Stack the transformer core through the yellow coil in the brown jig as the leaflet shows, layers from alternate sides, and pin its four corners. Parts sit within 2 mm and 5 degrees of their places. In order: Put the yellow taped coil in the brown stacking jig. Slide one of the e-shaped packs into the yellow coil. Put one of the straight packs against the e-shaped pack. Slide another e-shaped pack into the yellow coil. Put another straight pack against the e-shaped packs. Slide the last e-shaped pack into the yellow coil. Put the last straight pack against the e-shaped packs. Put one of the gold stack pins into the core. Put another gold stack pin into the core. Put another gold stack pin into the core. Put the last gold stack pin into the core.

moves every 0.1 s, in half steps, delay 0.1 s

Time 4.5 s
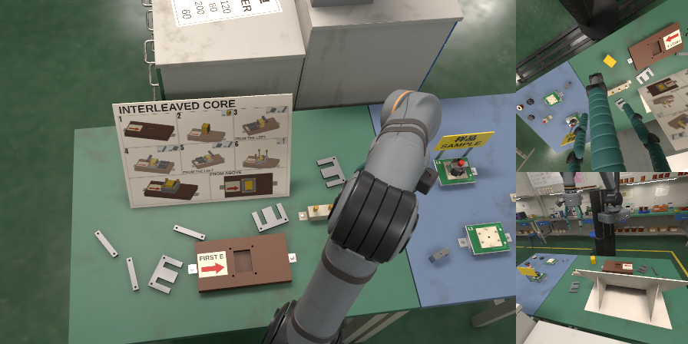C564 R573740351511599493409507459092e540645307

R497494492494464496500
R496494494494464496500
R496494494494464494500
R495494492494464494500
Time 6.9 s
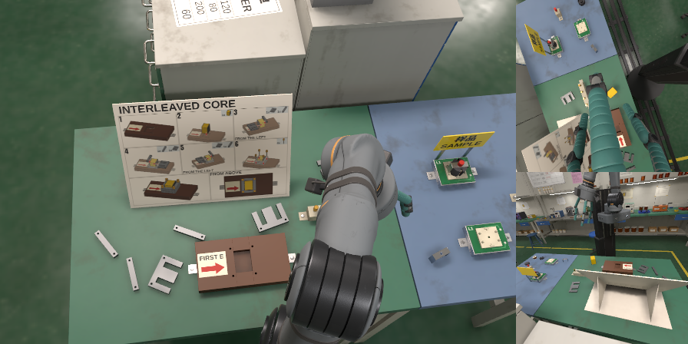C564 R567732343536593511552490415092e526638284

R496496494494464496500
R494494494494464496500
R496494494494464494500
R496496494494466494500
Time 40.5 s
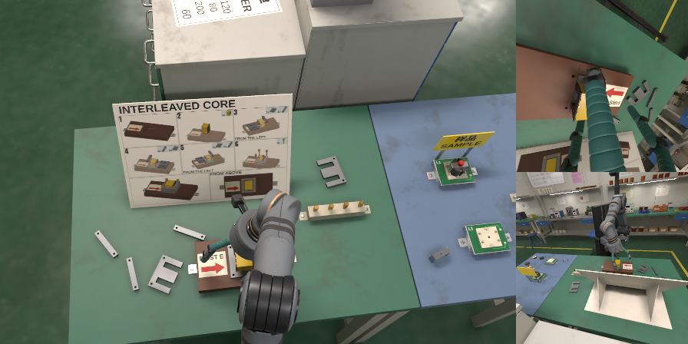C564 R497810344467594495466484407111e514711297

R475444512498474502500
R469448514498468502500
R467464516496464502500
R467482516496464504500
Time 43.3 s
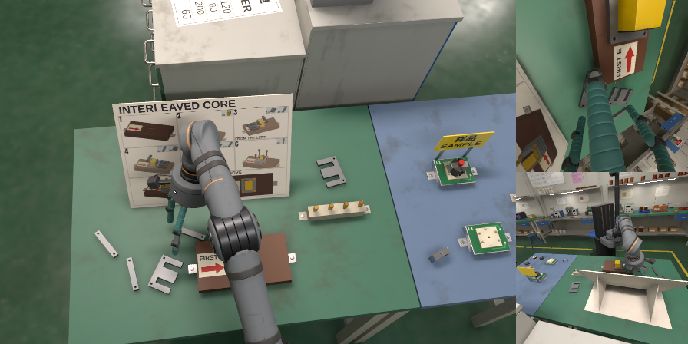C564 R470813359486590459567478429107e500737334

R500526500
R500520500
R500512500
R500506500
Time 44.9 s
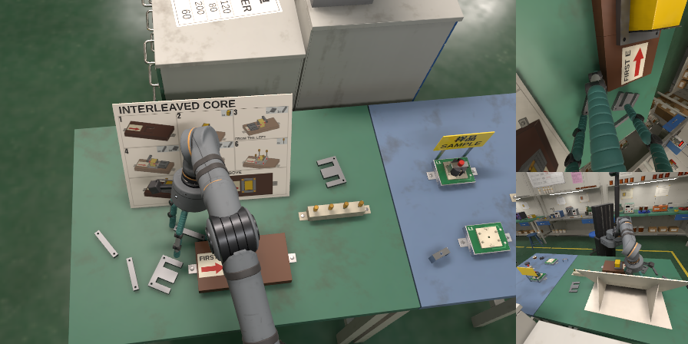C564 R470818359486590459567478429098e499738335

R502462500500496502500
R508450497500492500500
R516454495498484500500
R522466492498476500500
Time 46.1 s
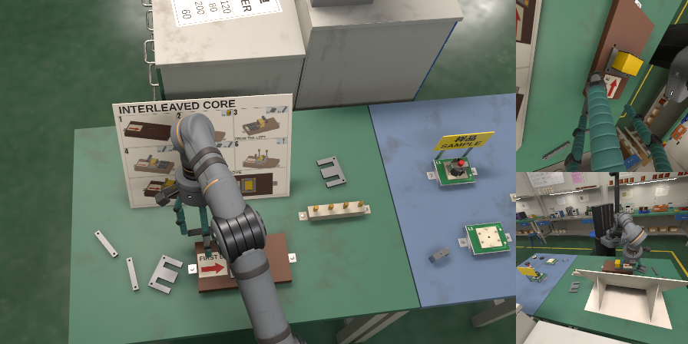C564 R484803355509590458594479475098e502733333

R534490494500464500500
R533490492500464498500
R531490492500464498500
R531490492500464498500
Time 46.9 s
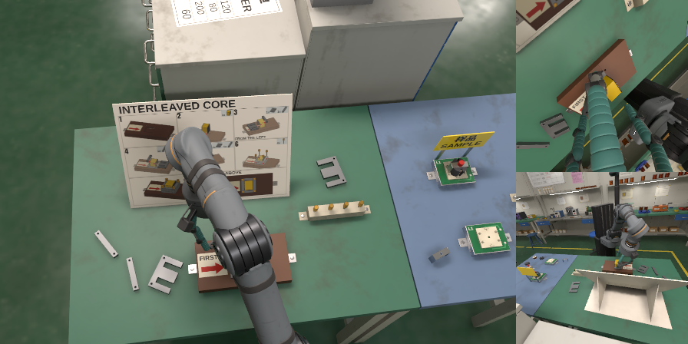C564 R498799352529590469594479528098e504723324

R532490494500464498500
R532490494500464500500
R531490492500464500500
R531490492500464498500
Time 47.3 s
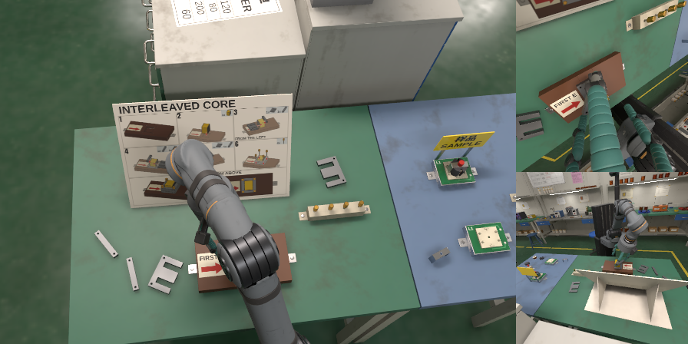C564 R505797351537590478582479553098e506717318

R530490494500464498500
R530490494500464500500
R532490494500464500500
R532490494500464500500
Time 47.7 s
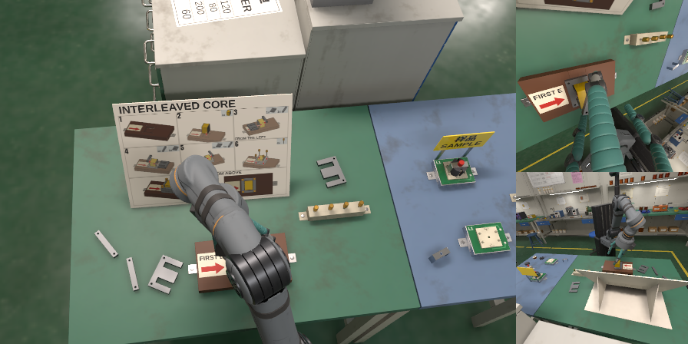C564 R511795349542590489565479573098e510711310

R529490492498466500500
R528492494498466498500
R526504494500470498500
R522518494500476500500
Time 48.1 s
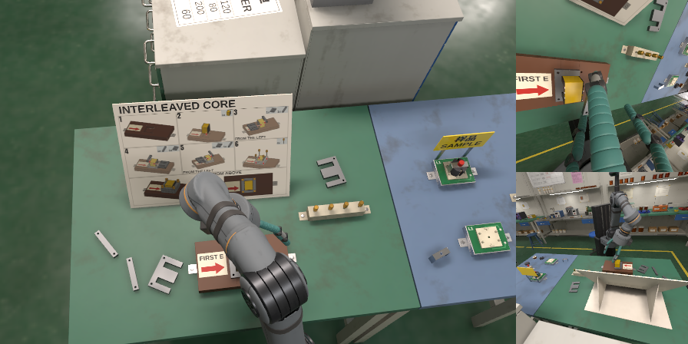C564 R518793348543590500543479588098e516707301

R514540497500484500500
R506556500500492500500
R500560500
R500550500500498502500
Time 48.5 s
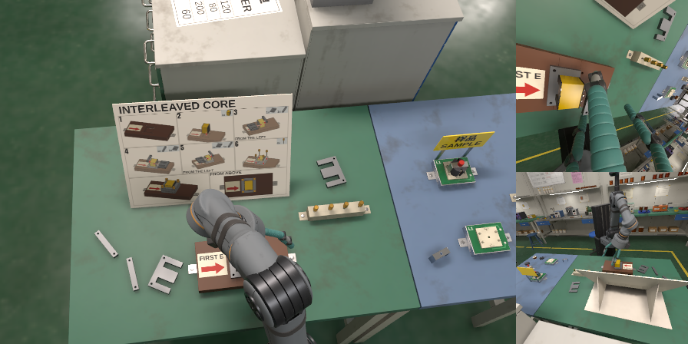C564 R520803347544590505534479592098e517707300

R500532500
R500516500
hold
hold
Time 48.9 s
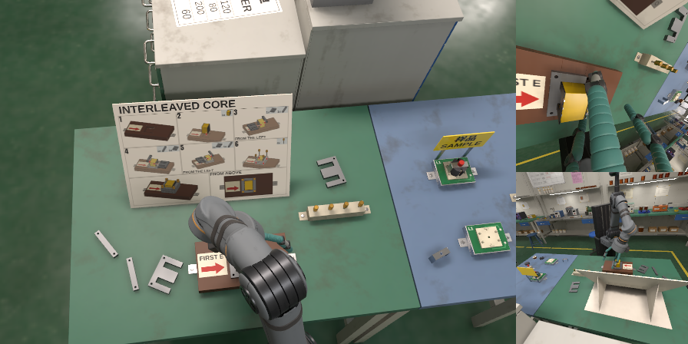C564 R520809347543590505533479592098e516708303

hold
R500500500
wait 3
R498502500
R494504498500502498500
R492506499
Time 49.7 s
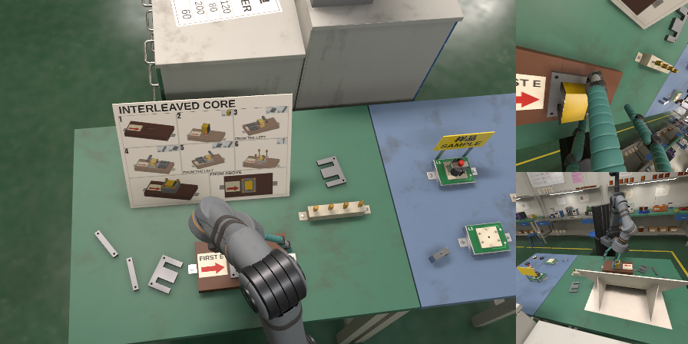C564 R520810347543590505534479592098e516708303

R492506499
R494504498
R494504498
hold
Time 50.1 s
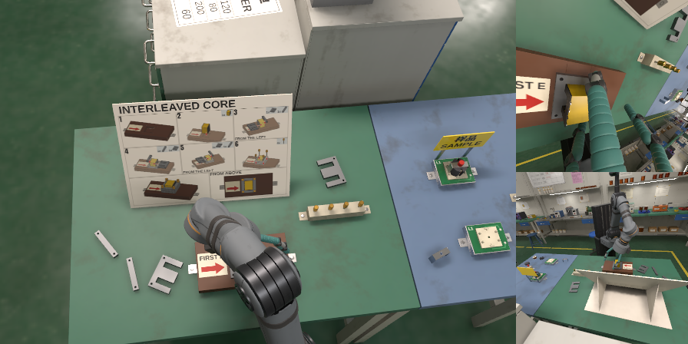C564 R519811347544590505534479592098e514709304

hold
R498500500
R498500500500500500513
hold
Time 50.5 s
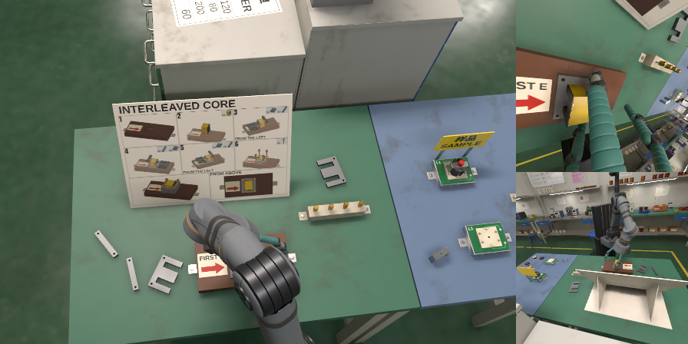C564 R518811346544590505534479592098e513709304

hold
hold
hold
hold
R502492502
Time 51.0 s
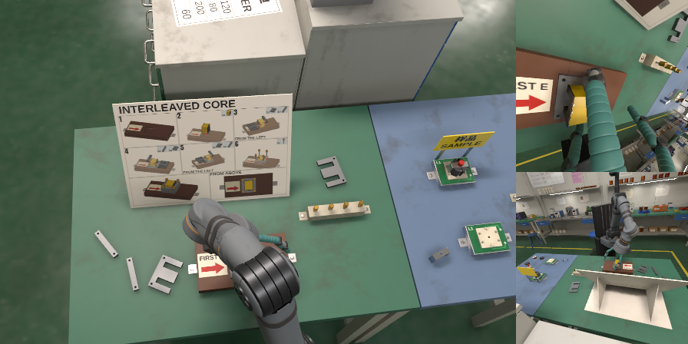C564 R518811347544590505534479592111e513709304

R507482508
R517468519498498502500
R529458534498498502504
R544452551500496504500
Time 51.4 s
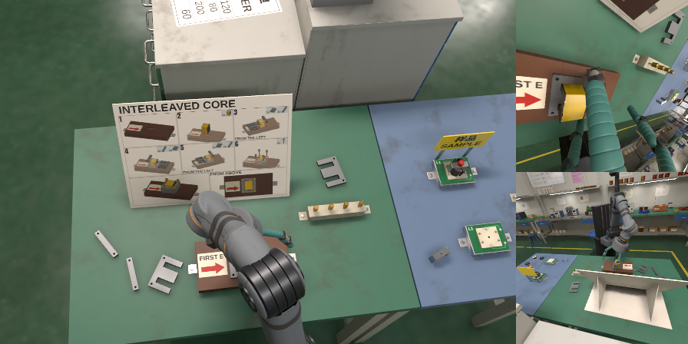C564 R520806349543590504533480592111e515708304

R553454562500496504500
R559460572498494504500
R564468578498494506500
R566476581500494506500
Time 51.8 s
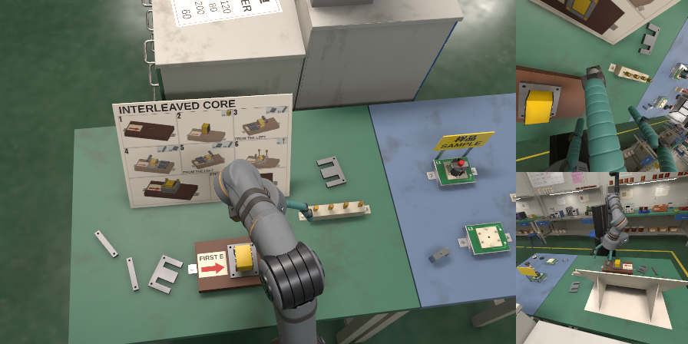C564 R532797363539592505530482594115e523708307

R568480581500494506500
R566482581500494506500
R566484581500494506500
R566484581500492506500
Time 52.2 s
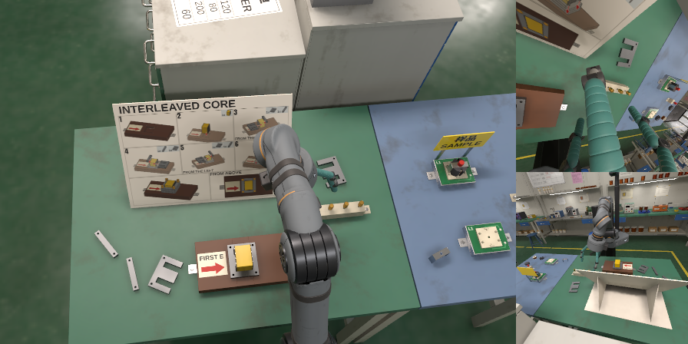C564 R546792380534594505528485595115e532712317

R566486581502492506500
R562498578502494504500
R557512570500494504500
R549532563500494504500
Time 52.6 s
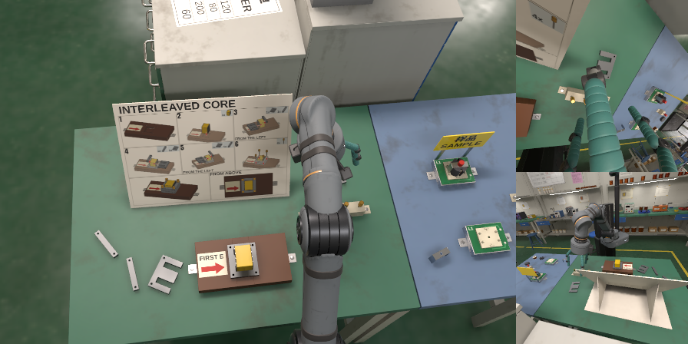C564 R560791397529595506524487596115e540721331

R542550555502496504500
R538560549502496504500
R533562546
R527556536502496502500
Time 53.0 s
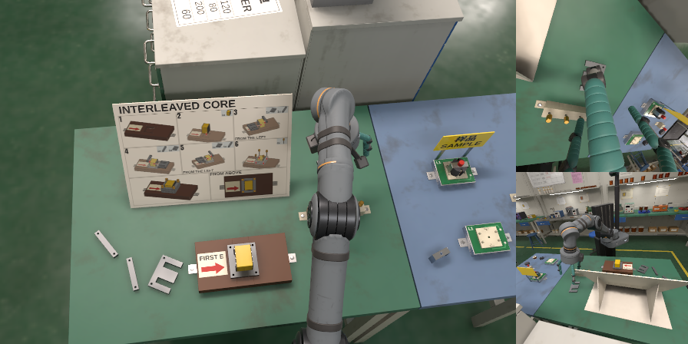C564 R570802408526596506521488597115e547734343

R516548527
R507532516
R503518510
R500506504
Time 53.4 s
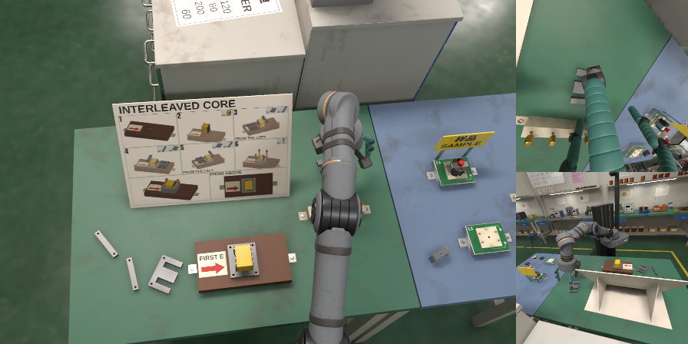C564 R573811412525597507520488597115e551742348

hold
hold
hold
hold
R498512502
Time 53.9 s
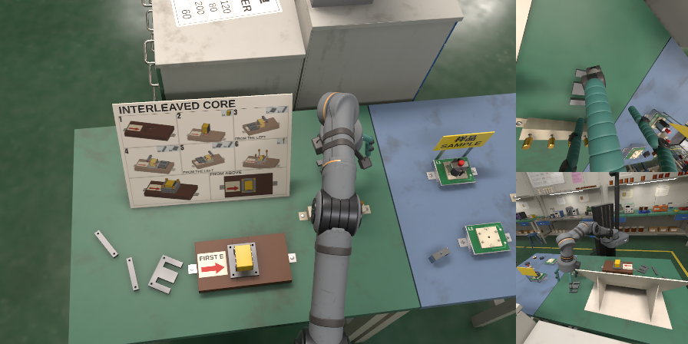C564 R573811412525597508520487597115e551742348

R496524502
R496534502500498502500
R496536502502498502495
R500528502
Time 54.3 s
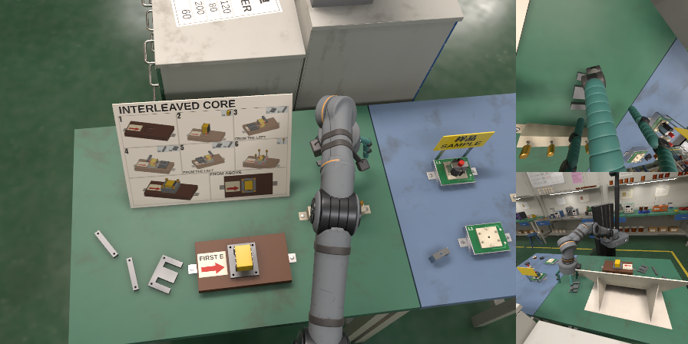C564 R573816413525597508519487597115e550742348

R498516502
hold
hold
R500500500
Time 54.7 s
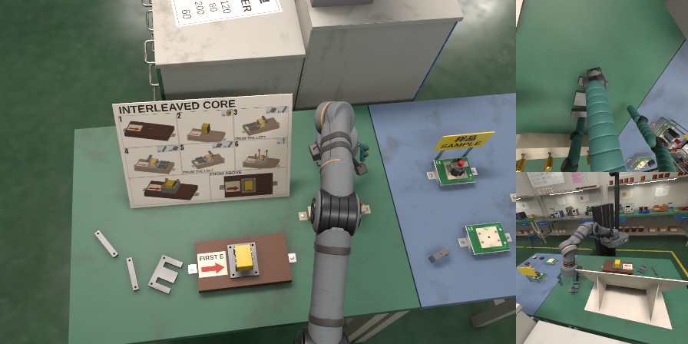C564 R572820413524597508519487597110e550742348

R500500500500500500476
hold
hold
hold
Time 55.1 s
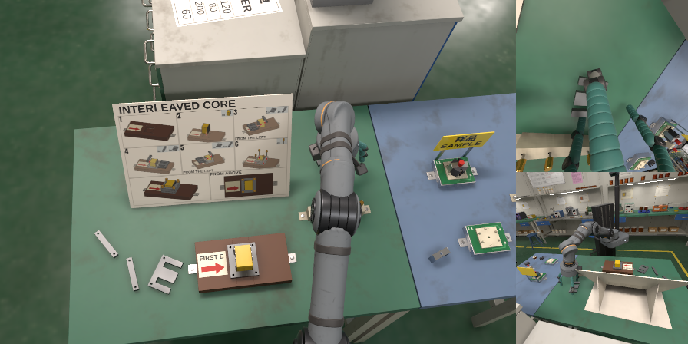C564 R572820413524597509519487597103e550742348

hold
hold
hold
hold
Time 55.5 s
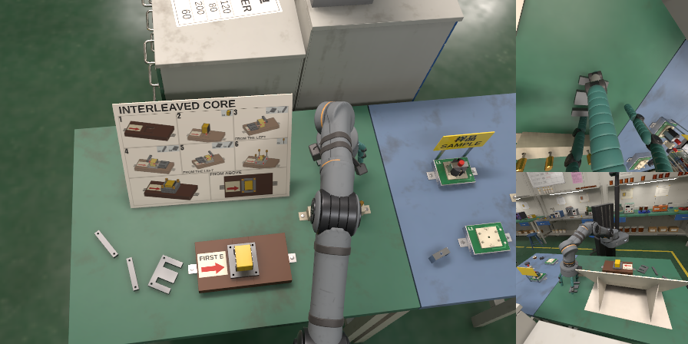C564 R572820413524597508519487597098e550742348

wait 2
R500494498
R495484492
R486464479500502500500
R475450466
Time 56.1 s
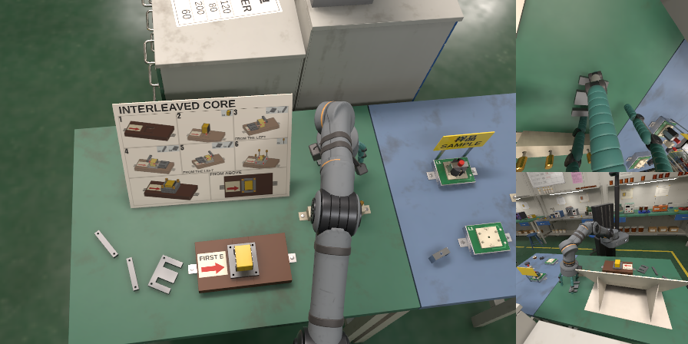C564 R572819413524597509519486597098e550740347

R466440450498504500500
R457442437498506500500
R451454427498506500500
R448468420498508500500
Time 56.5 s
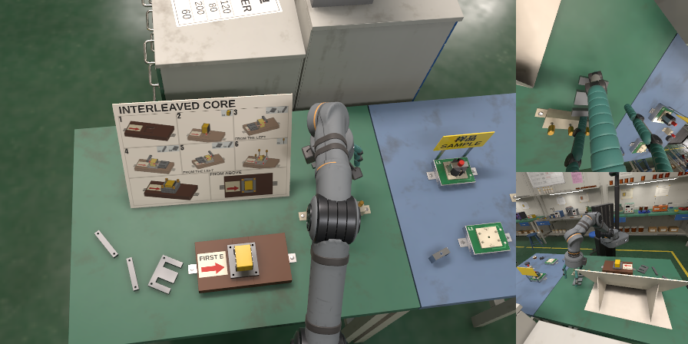C564 R565807403525597509522486597098e545727338

R446482418496508500500
R444492416496508500500
R440496414496508500500e476462442
R439496412496508500500
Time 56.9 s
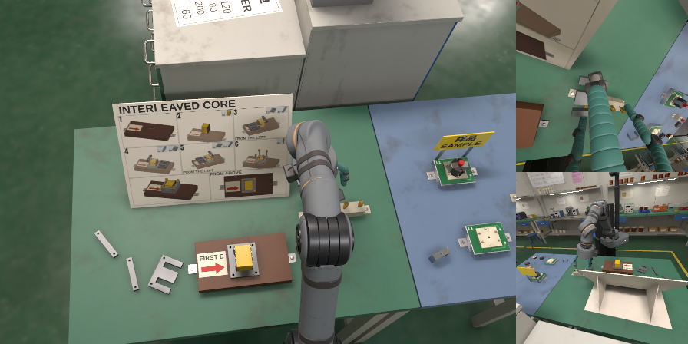C564 R554803386526596507526486595098e538715324

R444498414496508502500
R442500414496508502500
R442502416496506500500
R444506422498506500500
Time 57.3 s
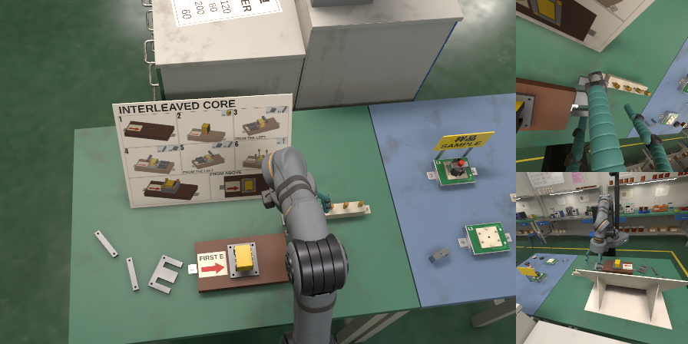C564 R541802368526597505532487594098e533708310

R451514427498506500500
R457518435496506500500
R466520452
R476520468498504502500
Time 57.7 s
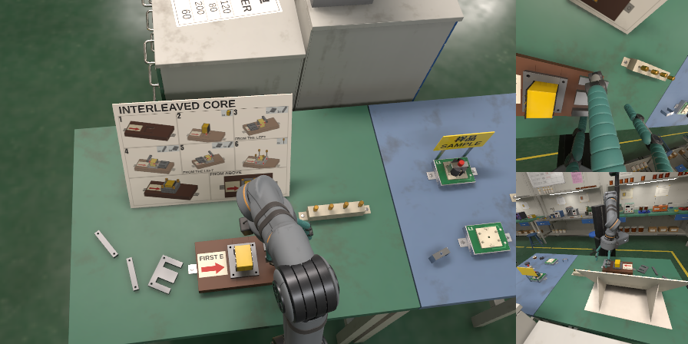C564 R530805352526596504536487593098e528705300

R487516483
R495510492
hold
hold
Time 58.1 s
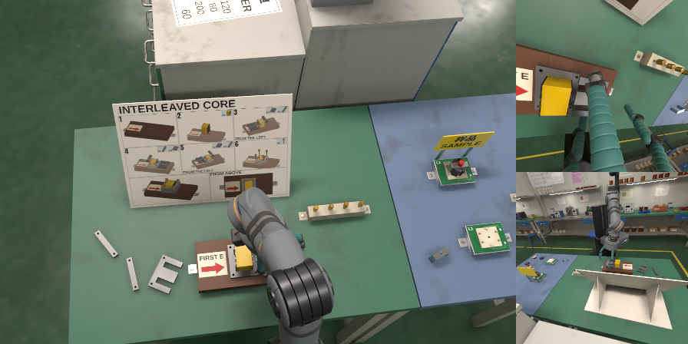C564 R527809348526597502537488592098e526705299

hold
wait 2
R498500500
R498502498498500498500
R496502498
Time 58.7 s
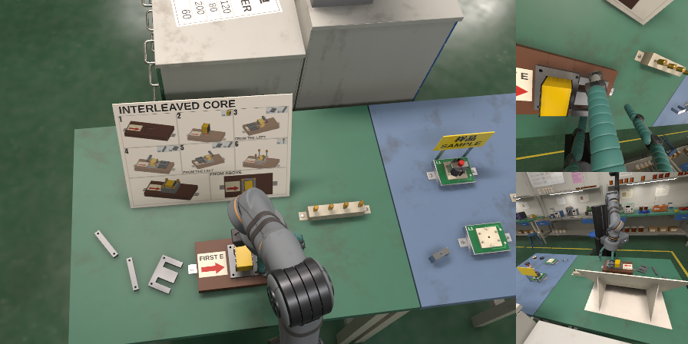C564 R527809348526597502537488592098e526705299

R494500498
R494498498
R494498498
R492500499
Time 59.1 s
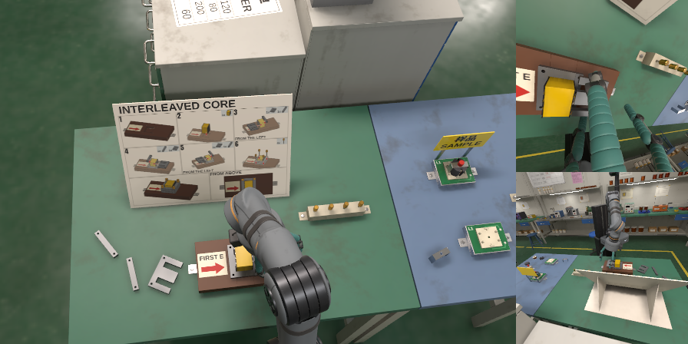C564 R526809347527596502537488592098e525706300

R492500499
R492498499
R492498499
R492498499
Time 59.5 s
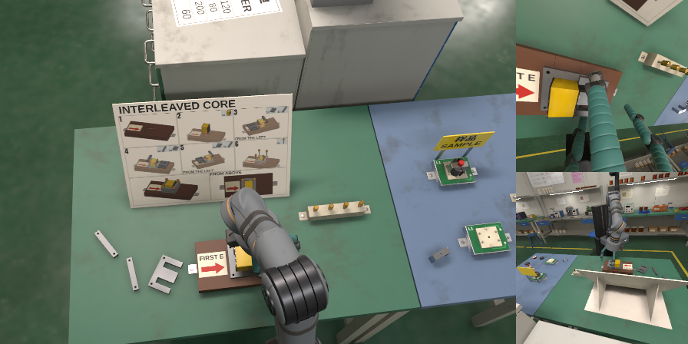C564 R524809347527596501537488592098e524706300

R490498497
R490498497
R488498499
R488498499
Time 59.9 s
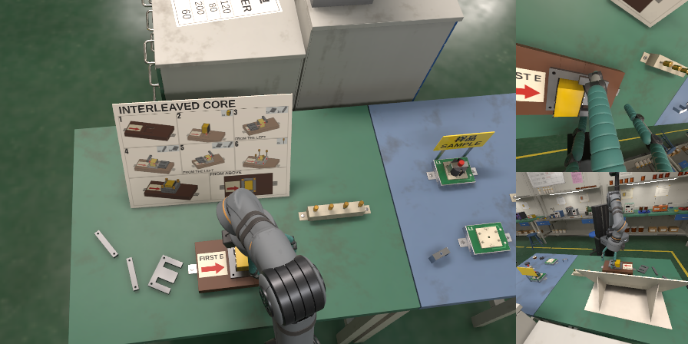C564 R522809347527596502537488592098e523706300

R488500499
R490500499
R490500499
R490498499
